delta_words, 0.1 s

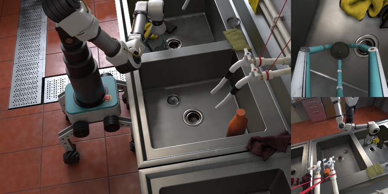R -39 1411 1343, 0 100 0, 99 0 14, 66, tips 0 -38 199, 34 20 199, -36 21 199. Base. Camera 1441, -7 81 59, 100 8 0

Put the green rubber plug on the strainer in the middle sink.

R right 28 up 13 away 24 tipaway 0 close 14t500505499i494496499m506496499 B500500500
